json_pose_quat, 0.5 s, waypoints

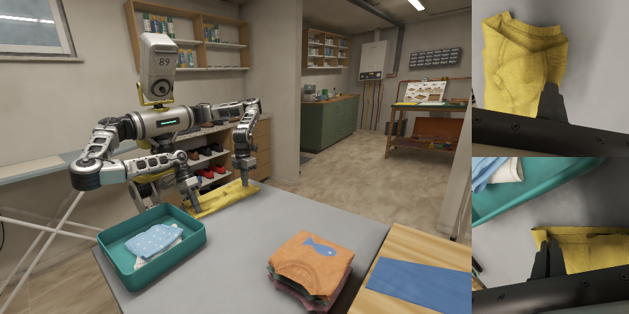R 413 -98 23, 44 -2 -90, -89 15 -44, 2. L 457 123 59, 2 -1 -100, 99 -14 2, 0. Base. Camera 1044 -481 460, -69 66 -31, 71 70 -7
{"right": {"position": [0.413, -0.098, 0.023], "rotation": [0.167, -0.635, 0.738, -0.155], "gripper": 0.002}, "left": {"position": [0.457, 0.123, 0.059], "rotation": [0.010, 0.756, 0.655, 0.004], "gripper": 0.000}, "base": [0.000, 0.000, 0.000]}

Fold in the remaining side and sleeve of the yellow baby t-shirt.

{"right": {"rotation": [0.167, -0.635, 0.738, -0.156], "gripper": 0.000}, "left": {"position": [0.470, 0.123, 0.015], "rotation": [-0.003, 0.753, 0.658, 0.000]}}
